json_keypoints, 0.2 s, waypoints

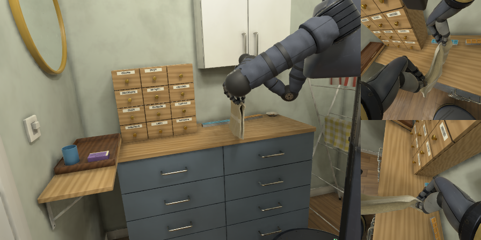R 492 -241 188, -10 -3 -99, 99 4 -10, 3, tips 11 29 125, 18 47 124, 3 48 126, -13 48 122, -28 49 109. L 417 -101 191, -15 -26 -95, -97 24 9, 1, tips 17 -32 125, 17 -50 125, 4 -47 123, -12 -47 121, -28 -48 109. Base. Camera 213 1083 419, 41 -88 -25, -91 -40 -9
{"right": {"points": [504.3, -237.1, 307.5, 480.4, -241.3, 189.4, 503.4, -240.3, 187.0], "thumb": [11.1, 29.3, 124.9], "index": [17.6, 46.5, 124.1], "middle": [2.8, 48.4, 125.9], "ring": [-12.6, 47.9, 121.8], "little": [-27.8, 48.6, 109.4]}, "left": {"points": [435.1, -70.2, 305.7, 407.1, -98.8, 192.1, 427.6, -103.8, 190.3], "thumb": [16.5, -32.1, 125.1], "index": [16.9, -49.7, 125.0], "middle": [3.9, -47.0, 123.3], "ring": [-11.7, -46.6, 120.9], "little": [-27.9, -48.5, 109.4]}, "base": [0.0, 0.0, 0.000]}

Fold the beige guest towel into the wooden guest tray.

{"right": {"points": [504.5, -237.7, 307.9, 482.5, -242.1, 189.6, 502.3, -241.2, 187.6], "thumb": [17.3, 55.2, 116.6], "index": [19.3, 36.2, 120.0], "middle": [4.4, 41.6, 122.1], "ring": [-12.3, 47.4, 121.3], "little": [-27.7, 48.6, 109.4]}, "left": {"points": [434.3, -69.6, 304.7, 406.7, -97.9, 191.0, 426.1, -102.6, 189.2], "thumb": [17.5, -56.0, 116.5], "index": [19.2, -36.1, 120.0], "middle": [4.3, -45.5, 122.3], "ring": [-11.7, -46.5, 120.8], "little": [-27.8, -48.4, 109.4]}, "base": [0.0, 0.0, 0.126]}
